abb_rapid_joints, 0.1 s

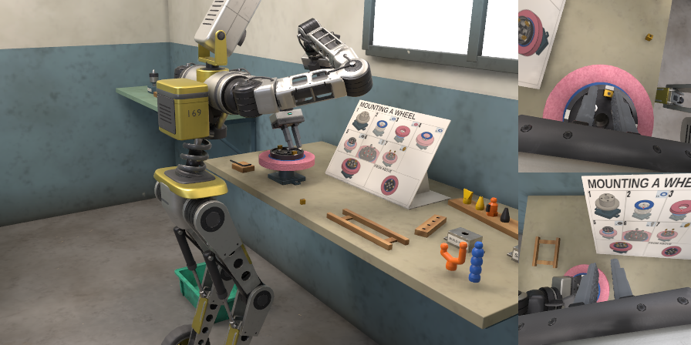R joints 105 44 -67 122 -90 99 63, 405 -126 346, 48 13 -87, 26 -97 0, 20. L joints 81 26 -88 121 -101 62 6, 322 -58 136, 1 -50 -86, -100 -1 0, 23. Torso joints 414. Base. Camera -749 -1562 619, 50 81 -30, 85 -52 0
T_ROB_R: MoveAbsJ [105.3,44.1,-67.4,122.1,-90.0,99.0,63.0], vmax, fine, tool0;
T_ROB_R: g_MoveTo 19.8;
T_ROB_L: MoveAbsJ [81.4,26.2,-88.0,120.9,-100.6,62.3,5.7], vmax, fine, tool0;
T_ROB_L: g_MoveTo 22.8;
Set_torso [413.8];
Set_base [0.0,0.0,0.0];

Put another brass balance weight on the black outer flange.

T_ROB_L: MoveAbsJ [81.4,33.3,-86.0,122.2,-98.7,61.4,3.4], vmax, fine, tool0;
